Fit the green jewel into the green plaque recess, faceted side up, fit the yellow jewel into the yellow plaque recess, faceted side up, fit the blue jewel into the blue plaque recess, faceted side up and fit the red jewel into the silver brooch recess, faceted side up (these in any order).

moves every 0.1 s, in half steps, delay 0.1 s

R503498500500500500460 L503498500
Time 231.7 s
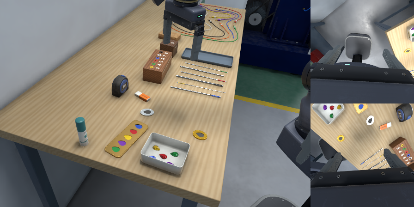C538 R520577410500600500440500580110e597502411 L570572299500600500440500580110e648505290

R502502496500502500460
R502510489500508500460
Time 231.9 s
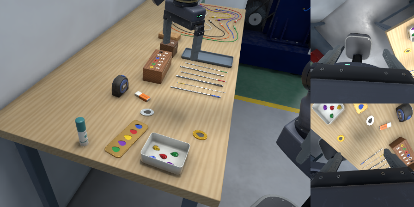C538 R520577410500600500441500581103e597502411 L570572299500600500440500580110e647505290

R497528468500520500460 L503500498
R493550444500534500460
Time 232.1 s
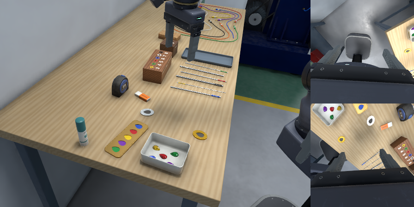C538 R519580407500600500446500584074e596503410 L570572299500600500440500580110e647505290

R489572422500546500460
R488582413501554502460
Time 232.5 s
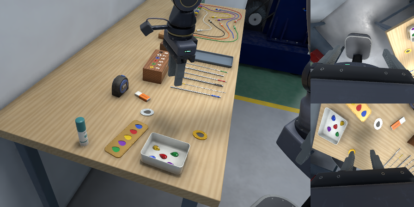C538 R516596390500600501480499598026e586505405 L570572299500600500440500580110e647505290

R486586407498560501500
R487586409498560501500
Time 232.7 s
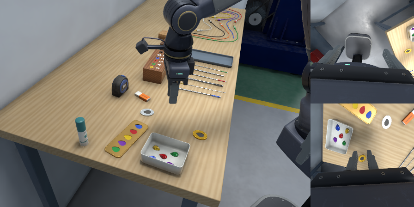C538 R515606380500600500502500600023e580508400 L570572299500600500440500580110e647505290

R489584412500556500500
R489576418500552500500
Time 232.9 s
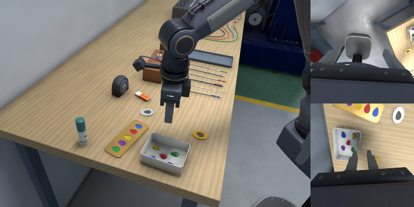C538 R513615371501600500523500597023e573511394 L570572299500600500440500580110e648505290

R491556438500540503500
R496532463500524503500
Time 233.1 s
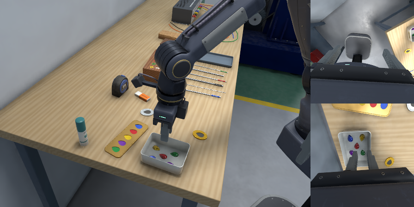C538 R512622363501600500538499593023e569515388 L570572299500600500440500580110e648505290

R501512484
R500502497498504501500
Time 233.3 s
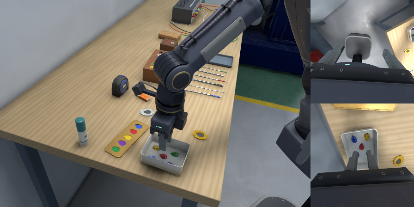C538 R512624361500600501542499591023e568516386 L570572299500600500440500580110e648505290

L503498500
R503498500500500500500
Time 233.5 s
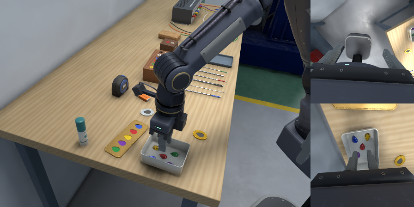C538 R512624362500600500543500590023e568516386 L570572299500600500440500580110e648505290

hold
hold
hold
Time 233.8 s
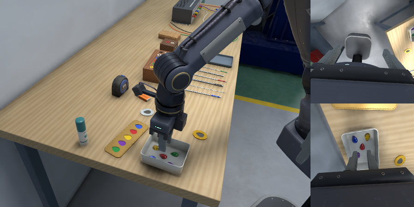C538 R512624361500600500543500591023e568516386 L570572299500600500440500580110e648505290

hold
R504496499
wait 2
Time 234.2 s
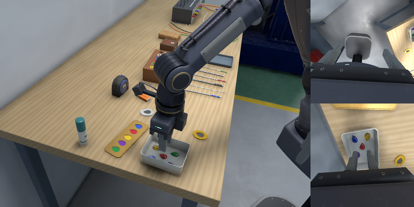C538 R512624361500600500543500591023e568516386 L570572299500600500440500580110e647505290

R503500500
R503512500
R501528502500502500500
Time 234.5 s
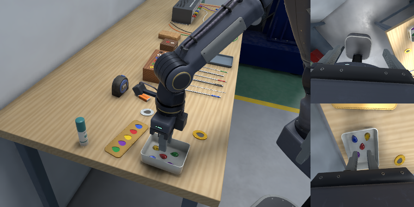C538 R512624362500600500543500591023e567516386 L570572299500600500440500580110e647505290

R500538500
R500536500
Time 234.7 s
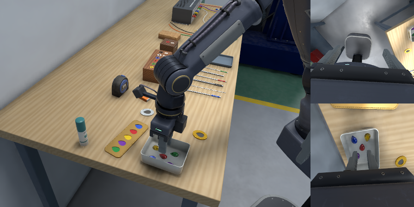C538 R512628362500600500543500590023e565518385 L570572299500600500440500580110e647505290

R503532500
R504524499
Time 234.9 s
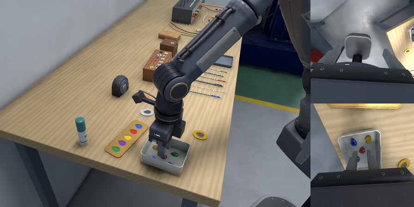C538 R512632362500600500543500590023e564520384 L570572299500600500440500580110e647505290

R504518499
R502510499
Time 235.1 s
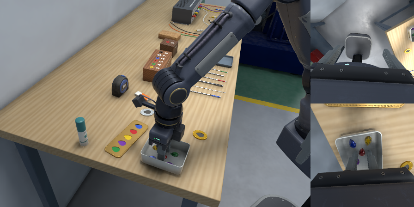C538 R512635362500600500543500590023e563521384 L570572299500600500440500580110e648505290

hold
hold
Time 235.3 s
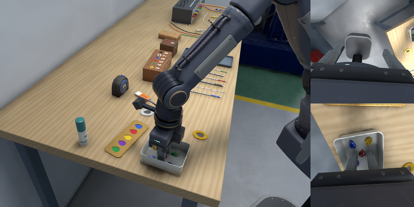C538 R512636362500600500543500590023e562521383 L570572299500600500440500580110e648505290

R503500500500500500495
hold
hold
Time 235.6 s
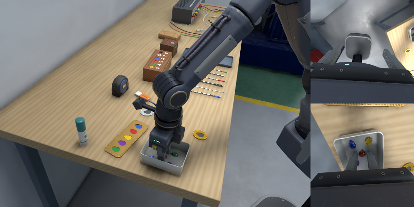C538 R512636362500600500543500590023e562521384 L570572299500600500440500580110e647505290

R502500499500500500495
hold
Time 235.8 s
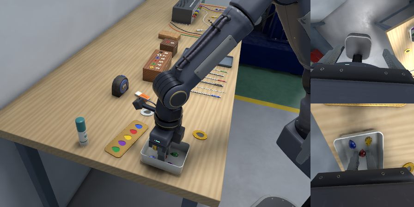C538 R512636362500600500543500590017e562521384 L570572299500600500440500580110e647505290

R503500500500500500495
hold
hold
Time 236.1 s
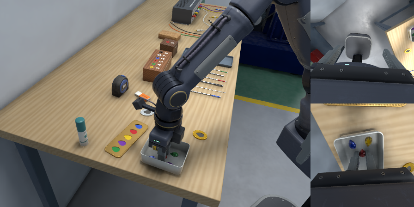C538 R512636362500600500543500590017e562521384 L570572299500600500440500580110e647505290

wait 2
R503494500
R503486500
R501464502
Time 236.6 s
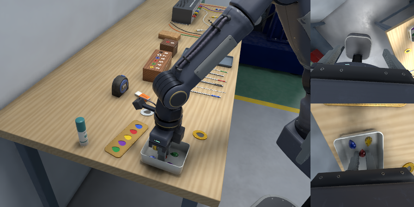C538 R512635362500600500543500590017e563520384 L570572299500600500440500580110e647505290

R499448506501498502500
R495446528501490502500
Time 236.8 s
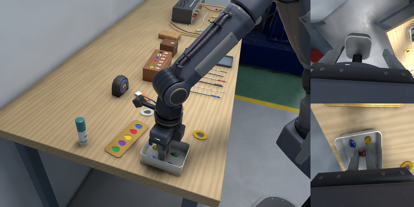C538 R511631362500600500543500590017e565518385 L570572299500600500440500580110e648505290

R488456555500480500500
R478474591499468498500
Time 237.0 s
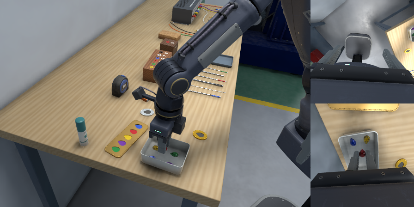C538 R511626366500600500539500592017e567516389 L570572299500600500440500580110e648505290

R473490614500460500500
R469498627500456500500
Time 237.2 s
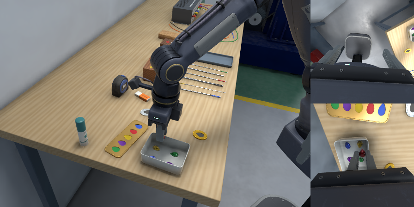C538 R508624376500600500527500596017e567516395 L570572299500600500440500580110e648505290

R470502628500454500500
R470504621501456502500
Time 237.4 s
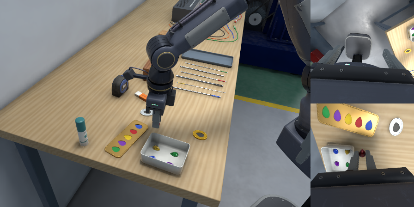C538 R504624389500600500511500599017e566518401 L570572299500600500440500580110e648505290

R474504606501462502500
R483502570501474502500
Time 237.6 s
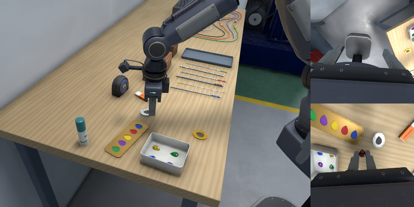C538 R501624402500600500495500600017e565521406 L570572299500600500440500580110e648505290

R493502539501486502500
R499500516
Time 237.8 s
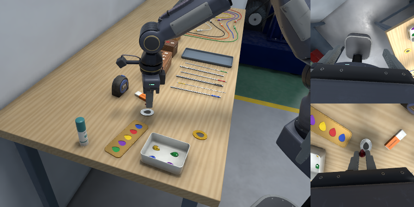C538 R499625409500600500487500599017e564522408 L570572299500600500440500580110e648505290

hold
R502498499500500500500
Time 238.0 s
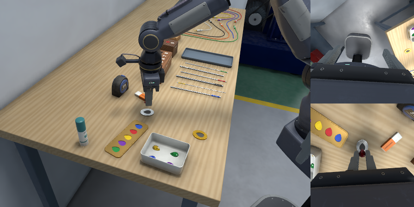C538 R499625410499600500486500599017e564522408 L570572299500600500440500580110e648505290

hold
R502500499
R503512500500498500500
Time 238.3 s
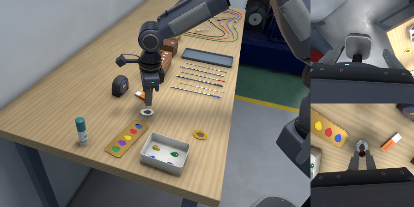C538 R499625410500600500486500599017e564522408 L570572299500600500440500580110e648505290

R504526499500496500500
R503534498
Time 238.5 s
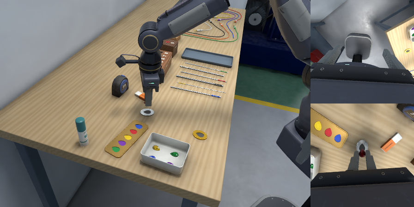C538 R499627410500600500485500599017e563523408 L570572299500600500440500580110e648505290

R502534499
R502528499
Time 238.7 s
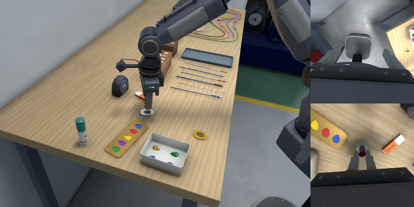C538 R499631409500600500484500599017e561525408 L570572299500600500440500580110e648505290

R503518500
R503510500
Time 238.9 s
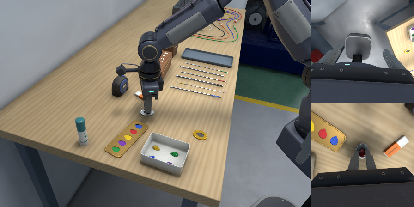C538 R499634409500600500484500599017e560526408 L570572299500600500440500580110e648505290

R503504500500500500510
R503500498500500500504
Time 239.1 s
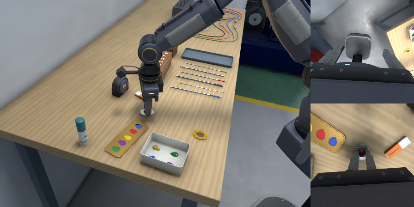C538 R499635410500600500484500599017e560527408 L570572299500600500440500580110e648505290

hold
hold
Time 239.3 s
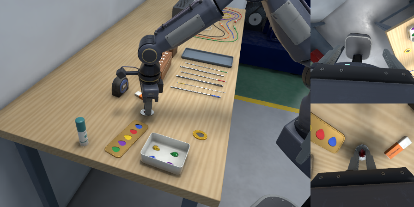C538 R499635409500600500484500599017e560527408 L570572299500600500440500580110e648505290

hold
hold
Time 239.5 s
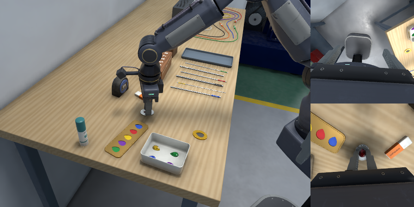C538 R499635409500600500484500599021e560527408 L570572299500600500440500580110e648505290

hold
R503492500
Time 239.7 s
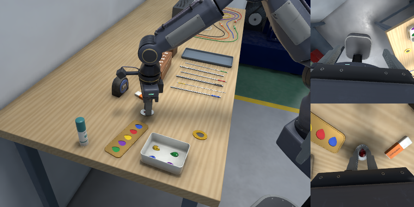C538 R499635409500600500484500599021e560527408 L570572299500600500440500580110e648505290

R503484500
R504466495500502500500
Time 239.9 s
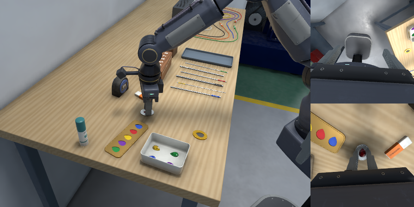C538 R499634409500600500484500599021e560526408 L570572299500600500440500580110e648505290

R504450485500506500500
R509448454503516500500
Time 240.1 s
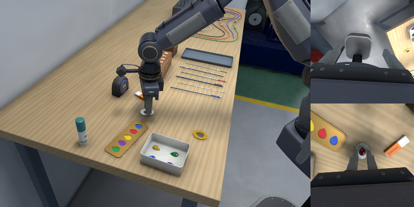C538 R499631409500600500485500599021e562523407 L570572299500600500440500580110e648505290

R515458421504528499500
R521478387504540499500
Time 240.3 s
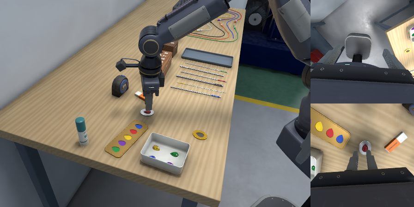C538 R500625403500600501492499600021e564520403 L570572299500600500440500580110e648505290

R524492371507548500500
R525500372507548500500
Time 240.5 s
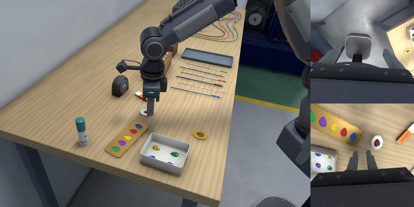C538 R502624390500600503508497600021e565519396 L570572299500600500440500580110e648505290

R523500386506542498500
R517502420503530498500
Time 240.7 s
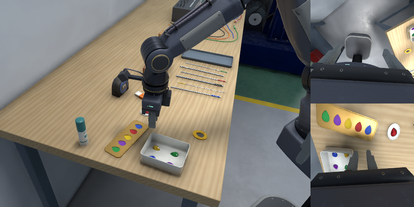C538 R504624377501600506525494597021e565518389 L570572299500600500440500580110e647505290

R511500456502516499500
hold
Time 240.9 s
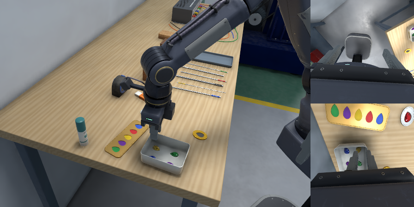C538 R506624370503600507534493594021e564519385 L570572299500600500440500580110e647505290

R502498496498502501500
R502498499
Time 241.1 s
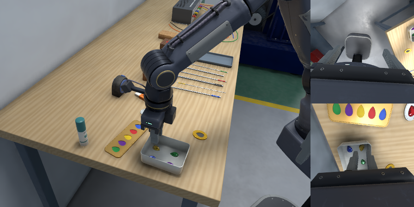C538 R506624369503600507535493593021e564519385 L570572299500600500440500580110e648505290

hold
R503500500
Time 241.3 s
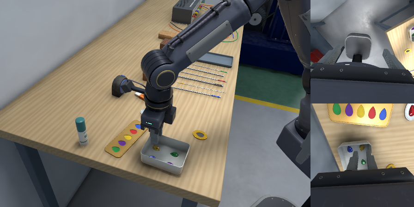C538 R506624369503600506535493593021e564519385 L570572299500600500440500580110e648505290

R503514500
R502528499
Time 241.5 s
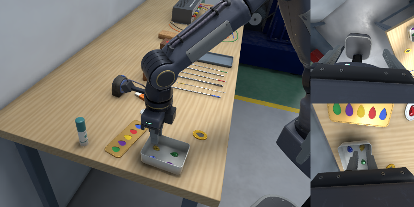C538 R506626369503600506535493593021e564519385 L570572299500600500440500580110e648505290

R502536499e482518498
R502534499e482518498
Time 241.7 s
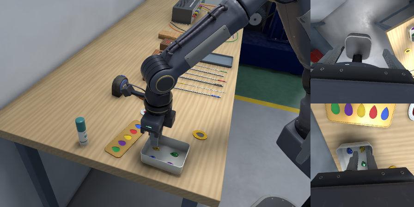C538 R506630368503600506535493593021e562521385 L570572299500600500440500580110e648505290

R503528500e485516496
R504520499e491512494
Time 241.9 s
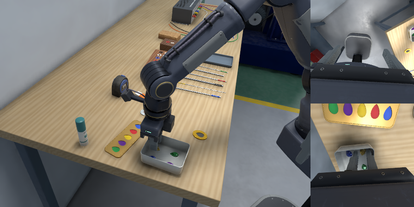C538 R506633368503600506535493593021e560523384 L570572299500600500440500580110e647505290

R503510500e495508496
R502504499e496504498
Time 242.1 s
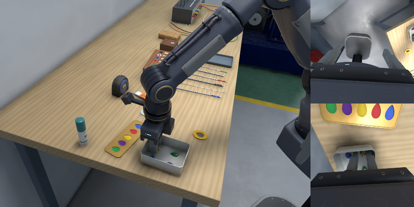C538 R506635369503600506535493593021e560523384 L570572299500600500440500580110e648505290

R502500496e496504498
R500500493
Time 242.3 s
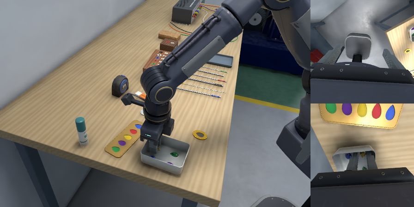C538 R506635368503600506535493593021e560524384 L570572299500600500440500580110e648505290

R499498491
R499498491500500500503
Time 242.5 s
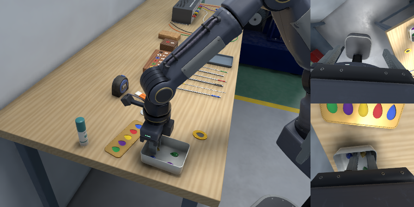C538 R506635368503600506535493593021e559524384 L570572299500600500440500580110e648505290

R502498496498500501500
R503500500495500503500
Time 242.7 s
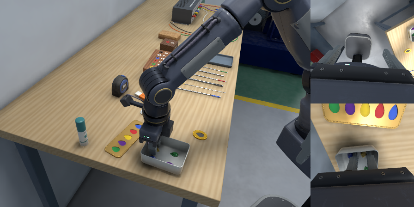C538 R505635367503600506535493593021e559524383 L570572299500600500440500580110e648505290

R505500504493500505500
R505502504491500504500
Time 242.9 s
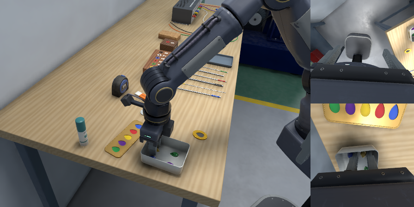C538 R506635367501600504536496593024e560523385 L570572299500600500440500580110e648505290

R504502502
R501502502
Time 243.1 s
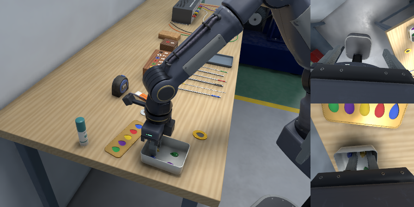C538 R506635368500600501535499593024e560523386 L570572299500600500440500580110e648505290

R502500499498500501500
hold
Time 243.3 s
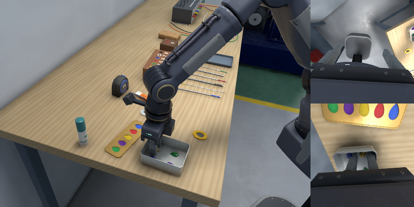C538 R506636368500600500535500594024e560523387 L570572299500600500440500580110e648505290

hold
R503500500500500500495
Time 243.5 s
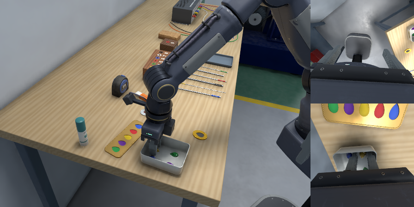C538 R506636368500600500535500593024e560523387 L570572299500600500440500580110e648505290

hold
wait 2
R503500500500500500495
